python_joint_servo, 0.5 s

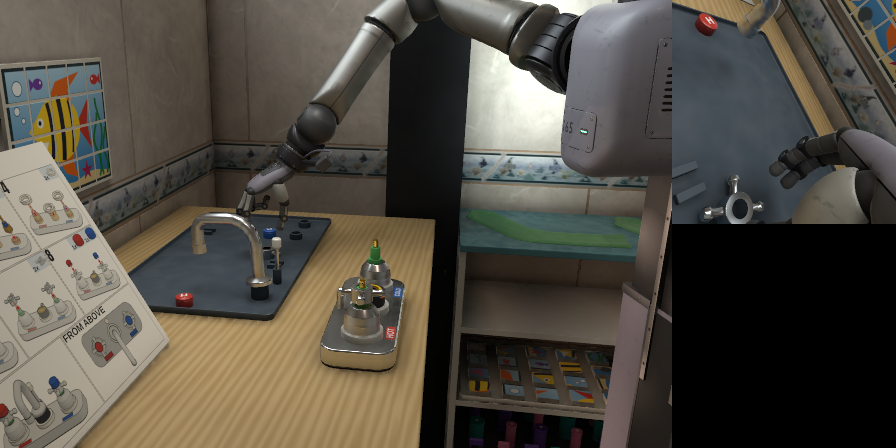R joints 126 44 8 97 46 7 -94, 537 -298 66, 0 0 -100, 100 9 0, 37, tips 13 14 104, 20 64 106, 5 64 105, -9 34 55. Torso joints 825. Base. Camera 544 784 396, -12 -95 -29, -99 12 1
arm.servo_j([2.200, 0.767, 0.133, 1.687, 0.797, 0.119, -1.634])
arm.gripper.move(0.037)
arm.move_thumb(0.013, 0.014, 0.104)
arm.move_index(0.020, 0.064, 0.106)
arm.move_middle(0.005, 0.064, 0.105)
arm.move_ring(-0.009, 0.034, 0.055)
torso.move(0.825)
base.move(0.000, 0.000, 0.000)

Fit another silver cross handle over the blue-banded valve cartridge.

arm.servo_j([2.167, 0.801, 0.177, 1.682, 0.766, 0.149, -1.634])
